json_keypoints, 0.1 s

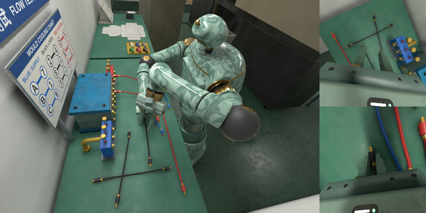R 411 12 16, -2 -46 -89, -100 3 1, 17. L 445 305 296, 29 37 -88, 78 -62 0, 34. Base. Camera 493 646 790, -19 -65 -74, -98 19 9
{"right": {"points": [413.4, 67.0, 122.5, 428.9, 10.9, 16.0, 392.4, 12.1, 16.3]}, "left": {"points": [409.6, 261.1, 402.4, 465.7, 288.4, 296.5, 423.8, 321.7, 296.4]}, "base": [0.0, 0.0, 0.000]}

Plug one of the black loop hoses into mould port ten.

{"right": {"points": [412.6, 66.4, 129.6, 420.8, 10.7, 23.2, 400.8, 11.0, 23.4]}, "left": {"points": [409.7, 261.0, 402.4, 465.8, 288.3, 296.5, 423.9, 321.7, 296.4]}}
